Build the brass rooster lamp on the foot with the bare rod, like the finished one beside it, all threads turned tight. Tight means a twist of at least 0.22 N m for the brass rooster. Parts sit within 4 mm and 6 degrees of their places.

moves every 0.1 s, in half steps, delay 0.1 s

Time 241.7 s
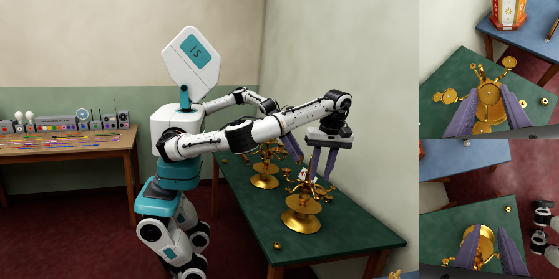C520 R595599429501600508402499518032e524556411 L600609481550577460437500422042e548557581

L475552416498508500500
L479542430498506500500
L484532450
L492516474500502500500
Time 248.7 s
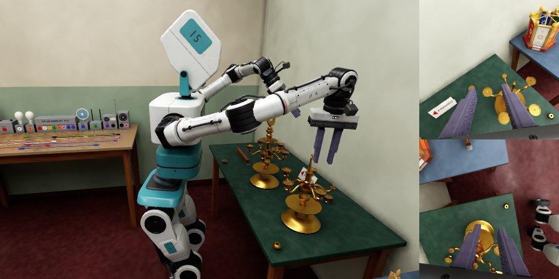C520 R595581429501600508402499518032e525538412 L600561507563574477465501406048e538524594

hold
hold
R500498500
hold
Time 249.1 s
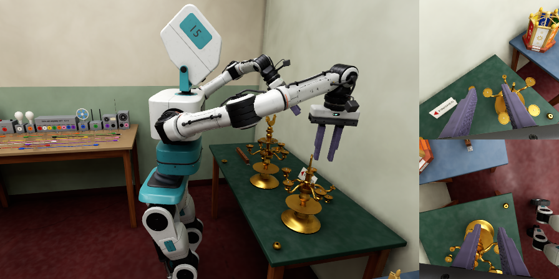C520 R595581429500600508402499518032e524537411 L601560507563575477465501406048e538523594

hold
B499500505
B496500515
B494500527
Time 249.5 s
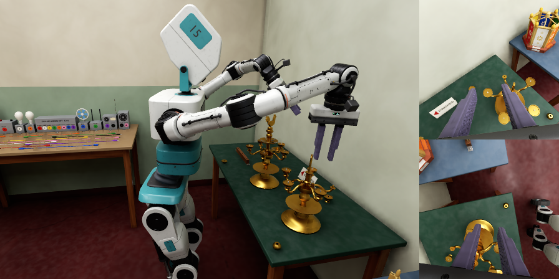C520 R596580430500600508401499517032e526537412 L600560508563575478466501406048e536523595

R500498504 L498498504 B492500538
L500500504500498500500 B489500548
B487499557
R498498502 L498498502 B486499564
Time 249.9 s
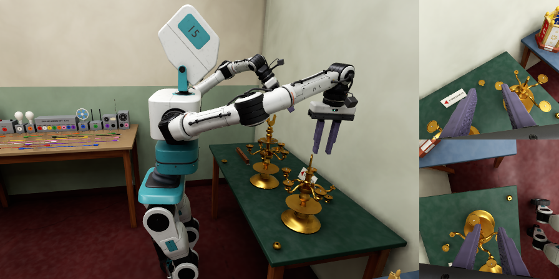C520 R601580448499600508400499505032e535537423 L596560527565575486479501402048e520523605

B485499570
R502500502 B483499574
B483499577
B483499578
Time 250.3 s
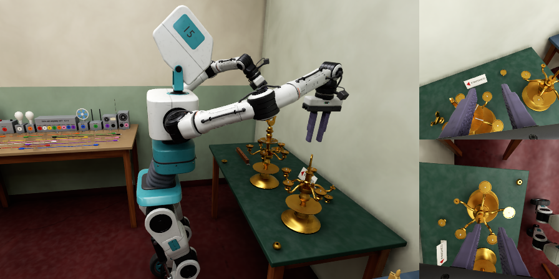C520 R606580481498600507401499483032e547537443 L584560556567575501500501400048e492523617

R500500500 L500500500 B483499577
B483498574
B485499569
B486499563
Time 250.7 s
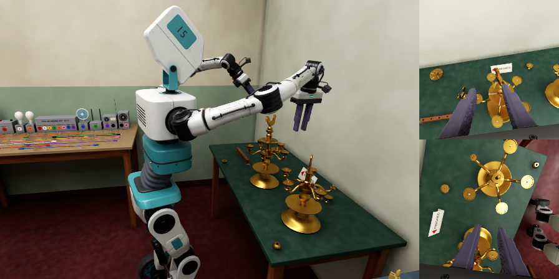C520 R603580515496600507408499461032e554537464 L564560583565574516523501403048e461523621

B488499555
R500500498 B490499547
B492500537
R502500498 L502500498 B494500526
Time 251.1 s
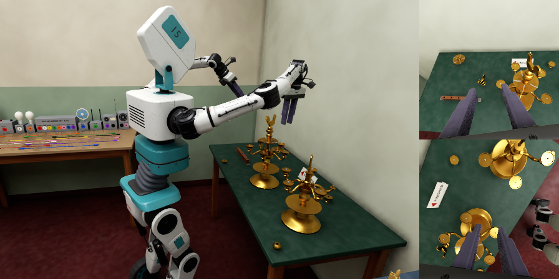C520 R596580538495600506415499447032e556537478 L547560599562574526538501408048e441523620

L502500498 B497500514
R502500496 L504500496 B502500502
B510500488
B522500475
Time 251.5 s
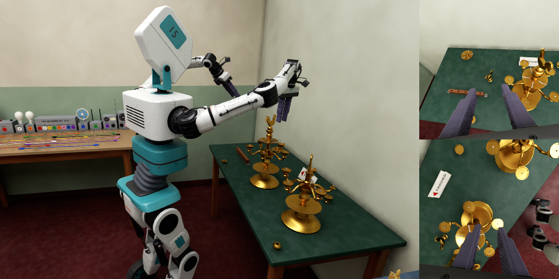C520 R595580542495600506417499444032e557537480 L544559602561574528541501409048e441522621

R504502500 L504502502500502500500 B535499463
R504504500 L506504502 B545498452
L506504500 B553497442
R502502498 B559497435
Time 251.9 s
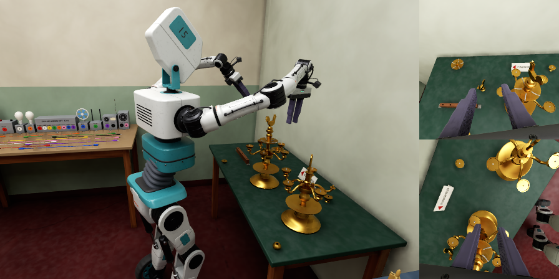C520 R610580532496600506411499455032e567537473 L568560598564574520529501404048e471523630

B563496431
R502502498 B564496430
B563496432
B559496436
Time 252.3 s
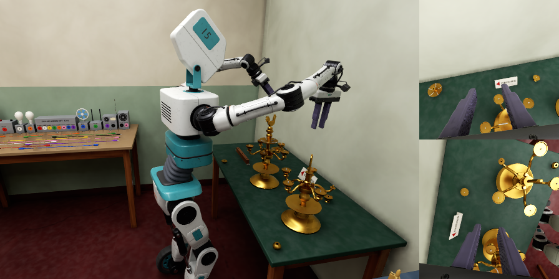C520 R634580510497600507403499475032e579537462 L606560584566574506508501400048e519523636

R498498500 L498498498 B552497443
B544498452
R496498502 B534499463
L496498502 B522499475
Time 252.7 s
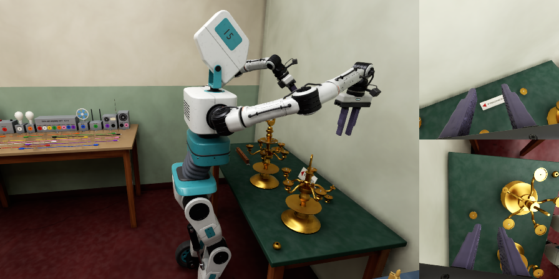C520 R650580490498600508400499491032e587537453 L634560567566575495492501400048e553523633

R498498502 B510500489
R498496504
L496498504
hold
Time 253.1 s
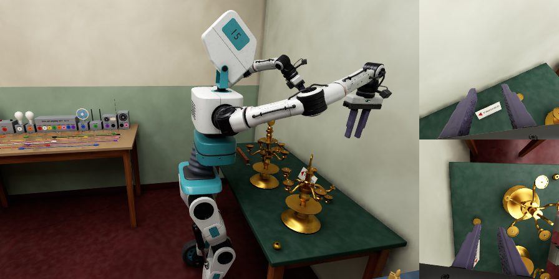C520 R652580487499600508400499494032e588537453 L638560564567574493489501401048e557523633

hold
hold
hold
R500526512494492500536 L502518524500496500500
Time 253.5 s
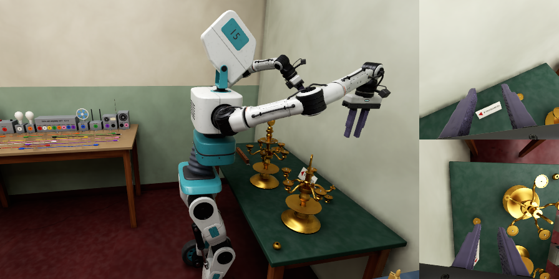C520 R652580487499600508400499494032e588537453 L638560564567574493489501401048e557523633

R502556524486484498500 L504540548500492500500
R504578536480480498500 L505558570500488500500
R504588540480476496500 L505566582500484498500
R504594542478474494500e518524526 L505568584500484498500
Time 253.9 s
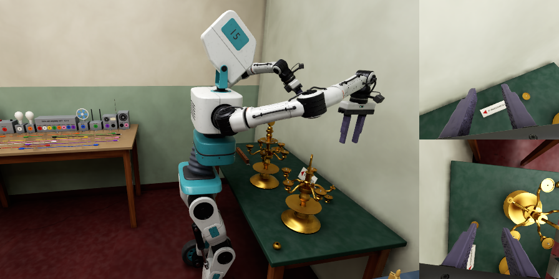C520 R653593493500600497402499482068e591543456 L639569576567574498496501400048e555529642

R506594542478476494500e518522534 L505568582500486500500
R506592542478476494500 L505570584500484500500
R506594542478476492500 L505570584500484498500e478532542
R506594542478474490500 L505568584500484498500e476532540
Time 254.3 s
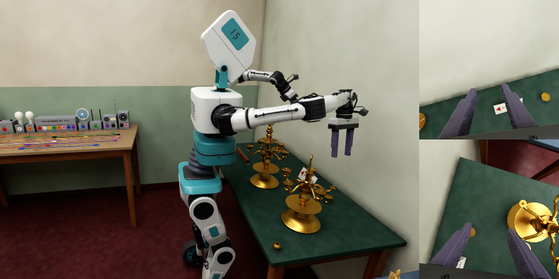C520 R654614502506598480407499464068e595548464 L641584594568573505507501400048e550536652

R506592544480474488500 L503568584500484500500e478534536
R508590546480476486500 L505568584500484500500e480536532
R510590544478476486500 L505568584500486500500e480536530
R512590546476472484500 L503570584500486498500
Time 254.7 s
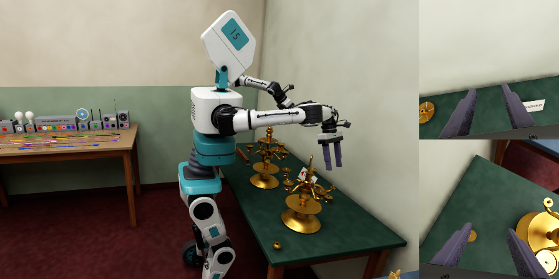C520 R655634511520592467415500447068e598557476 L642599612567573513519500402048e546544660

R514588548478472482500 L503570584500484498500
R514588546480472480500 L505568584502484498500
R516584542480474480500e491550564 L505568584502484500500
R512572532486480484500e492546556 L505568582500484500500
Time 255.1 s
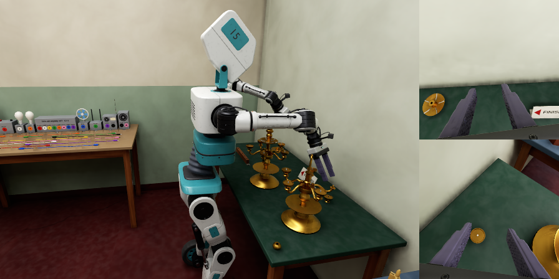C520 R658653521540582458428499431068e598568491 L643614631566572521530500405048e542552665

R508554520492488490500 L503568584500484498500
R502530508496494496500 L503568584500486498500
L503568584500486498500
R500500500 L503568582502484498500
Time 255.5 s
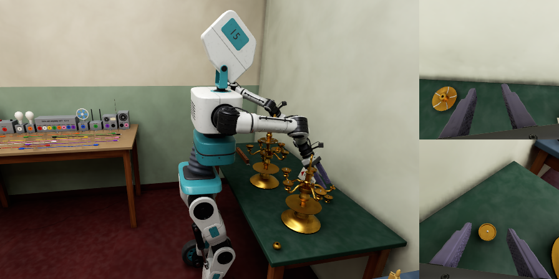C520 R659663525548576457434499425068e597574497 L644630649564572528541500409048e539560667

L503568582502484498500e502524500
L505566580500486498500
L503562578500486500500
L501550562500488500500
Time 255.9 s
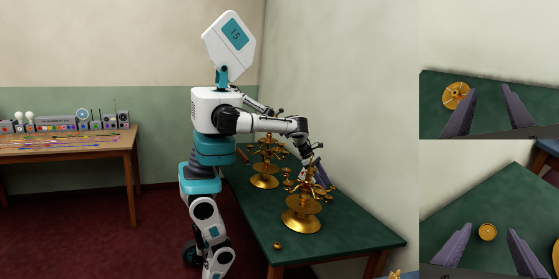C520 R659663525548577457434500425068e597574496 L645644667561571536551500414048e540565667

L502534542502492498500
L500518520
L500504506500498500500
hold
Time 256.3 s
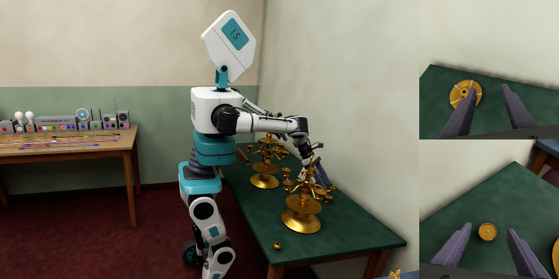C520 R659663525548577457434500425068e597574496 L645651675559570539555500416048e541568666

hold
R508524494 L500500500
R514550488
R516562484
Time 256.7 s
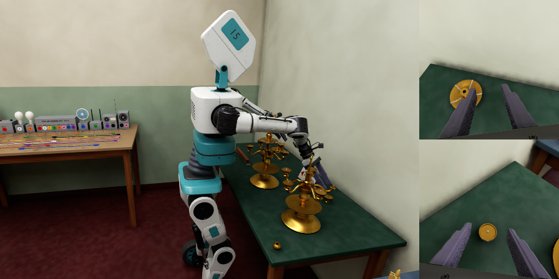C520 R660667524548577457434499425068e596578497 L645651675559571539556500417048e541568666

R516558486
R514548490
R510534492e490532502
R504516494e496520494
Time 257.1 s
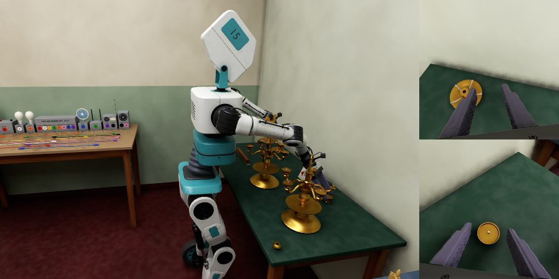C520 R664678521548577457434499425068e594587499 L645651675559571539555500417048e541568666

hold
hold
R500500502500500498460
R502500502500500498460
